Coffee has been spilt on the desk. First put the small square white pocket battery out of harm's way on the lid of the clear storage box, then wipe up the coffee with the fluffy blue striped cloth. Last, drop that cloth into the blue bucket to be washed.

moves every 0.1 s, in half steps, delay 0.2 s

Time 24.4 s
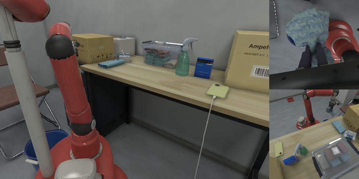C524 R403575484500600500598500480013e433525403

R446594482500488502500
R450594480502488502500
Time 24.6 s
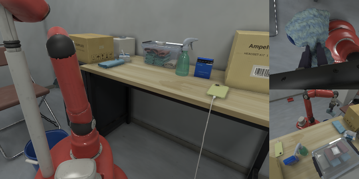C524 R396584483501600499599499485013e433525404

R452596480502488502500
R450596478500488500500
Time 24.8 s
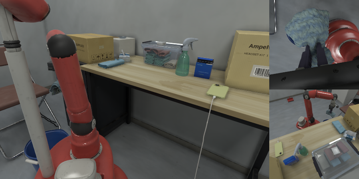C524 R390594481500600499599500489013e434525406

R450596480500488500500
R450596480500486502500
